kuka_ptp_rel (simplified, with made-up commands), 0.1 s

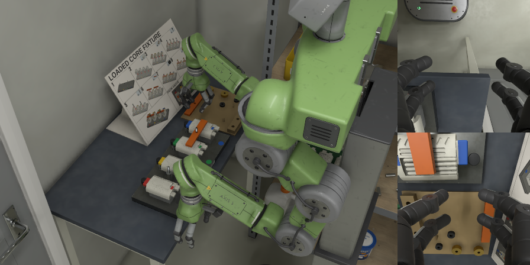R joints 12 -1 47 65 124 143 110, 510 -289 109, -1 1 -100, 100 3 -1, 37, tips 19 -26 146, 18 26 146, -18 26 146, -18 -26 146. L joints 0 -56 56 110 55 -141 -34, 276 197 103, -1 0 -100, 0 100 0, 80, tips 19 48 146, 18 -48 146, -18 -48 146, -18 48 147. Torso joints 830. Base. Camera -150 957 1355, 33 -63 -70, -89 -45 -2

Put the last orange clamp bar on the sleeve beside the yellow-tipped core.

R: PTP_REL {A1 2.13, A2 5.29, A3 -4.09, A4 -3.25, A5 2.52, A6 -3.54, A7 0.74}
R: GRIP(36.8)
L: PTP_REL {A1 -0.01, A2 -0.04, A3 -0.02, A4 0.06, A5 -0.02, A6 0.02, A7 0.00}
L: GRIP(80.2)
